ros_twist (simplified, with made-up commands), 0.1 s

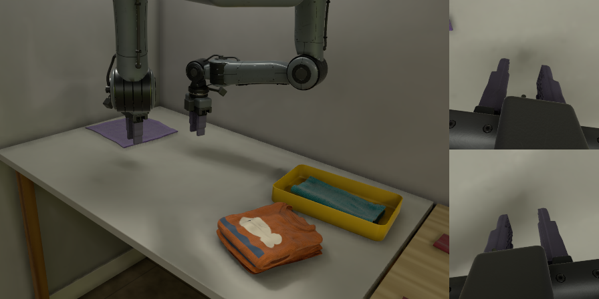R 322 -115 86, 0 0 -100, 100 -1 0, 34. L 355 102 87, 0 0 -100, -100 0 0, 36. Base. Camera -808 628 612, 73 -56 -40, -59 -81 6

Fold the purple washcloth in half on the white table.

right_twist: {linear: {x: -0.002, y: 0.003, z: -0.091}, angular: {x: 0.00, y: 0.00, z: 0.00}}
right_gripper: {position: 0.034}
left_twist: {linear: {x: -0.002, y: -0.001, z: -0.091}, angular: {x: 0.00, y: 0.00, z: 0.00}}
left_gripper: {position: 0.036}
cmd_vel: {linear: {x: 0.000, y: 0.000}, angular: {z: 0.00}}
